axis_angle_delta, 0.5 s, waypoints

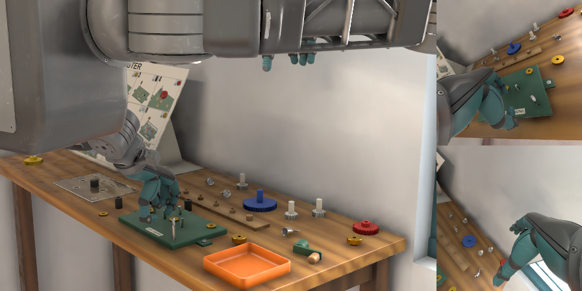R 514 -130 1134, 0 0 -100, 100 0 0, 96, tips 15 -12 123, 21 106 124, 4 106 125, -13 107 122. L 373 55 832, 1 0 -100, -100 -5 -1, 17, tips 17 -24 107, 17 -69 108, 6 -44 74, -10 -40 67. Base. Camera -546 -700 1278, 80 54 -24, 56 -83 -1

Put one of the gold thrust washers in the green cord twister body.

left position: 3.5 -3.3 1.0; rotation: 0.01 0.00 -1.00 10.5; gripper: 1.7; thumb: 0.0 0.0 0.0; index: 0.0 0.0 0.0; middle: 0.0 0.0 0.0; ring: 0.0 0.0 0.0
base: 0.0 0.0 0.0
